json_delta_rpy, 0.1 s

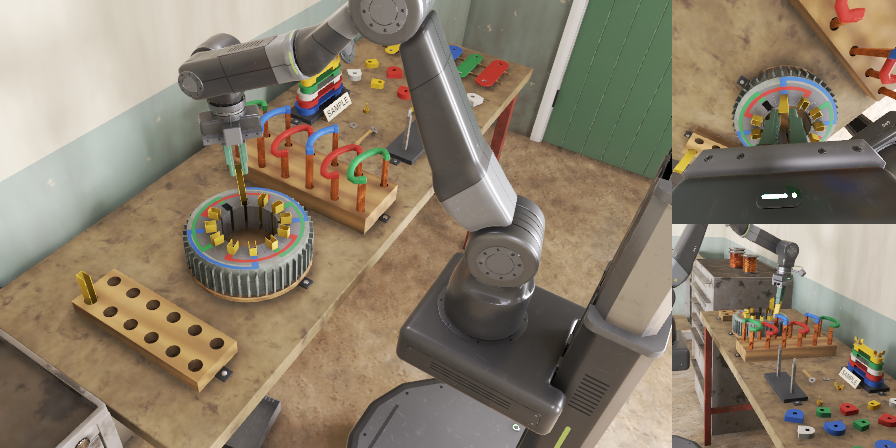R 582 61 163, -11 0 -99, -70 -71 8, 13. Base. Camera -65 776 891, 37 -64 -67, -84 -54 5

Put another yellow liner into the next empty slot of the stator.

{"arm": {"position": {"x": -2.1, "y": 0.0, "z": -2.8}, "rotation": {"roll": 0.0, "pitch": -1.2, "yaw": 0.0}, "grip": 0.09}}
